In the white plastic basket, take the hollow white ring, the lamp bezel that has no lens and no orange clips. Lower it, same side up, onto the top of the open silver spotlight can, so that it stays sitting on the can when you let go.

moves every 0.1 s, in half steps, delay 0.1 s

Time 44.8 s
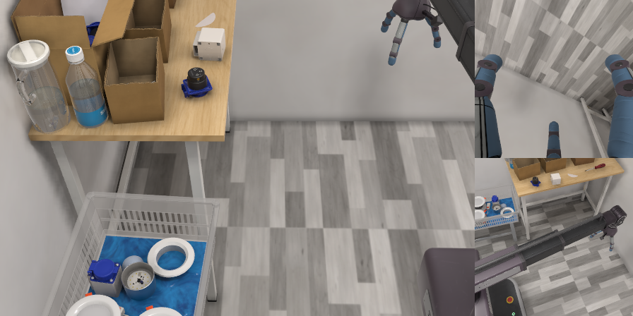C546 R595721564500600500400500504142t500418647i571541647m429541647e598660540

hold
R495500492500502500500t500506500i495497500m505497500
R488500477500504500500t500511500i491495500m509495500
R477500456500510500500t500507502i490494503m510494503
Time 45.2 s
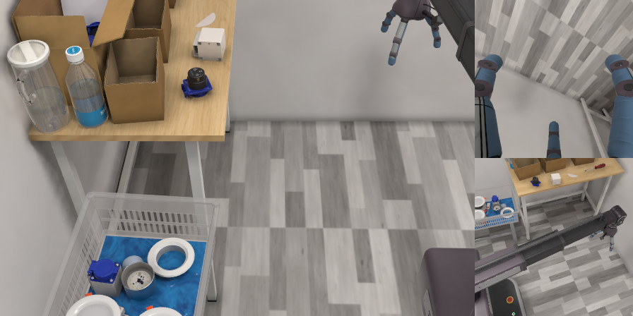C546 R595721564500600500400500505136t500424647i566538647m434538647e597660539

R464500435500514500500t500499499i500500499m500500499
R450500416500520500500t500500499i499499499m501499499
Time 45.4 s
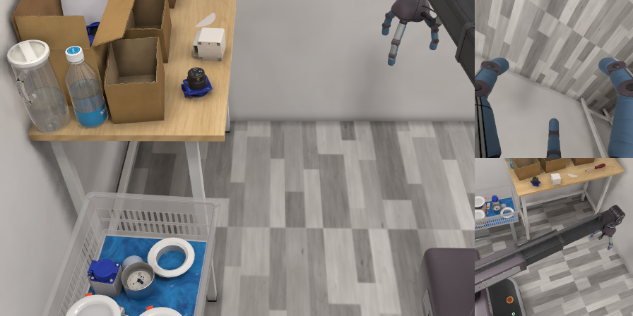C546 R593721559500600500400500508129t500426648i562536648m438536648e596660534

R437500398500524500500
R428500385500528500500t500504500
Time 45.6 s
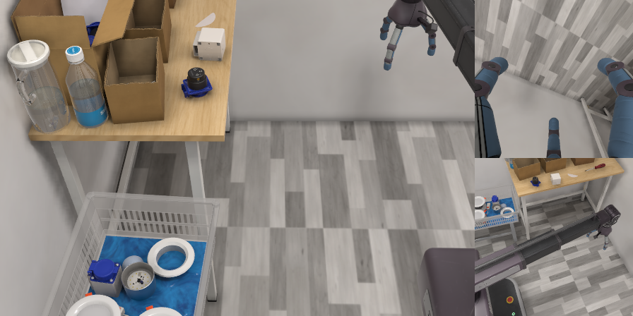C546 R589721554500600500401500513130t500426647i562536647m438536647e592660527

R422500378500530500500t500511502i486492502m514492502
R422500376500530500500t500502500i500501500m500501500
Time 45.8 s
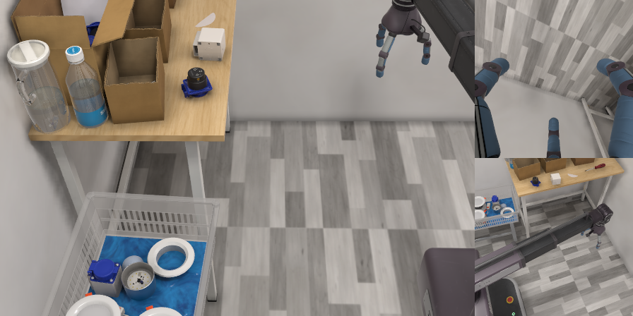C546 R583721545500600500402500520126t500428647i561535647m439535647e586660518

R422500376500530500500i502502499m498502499
R424500377500528500500
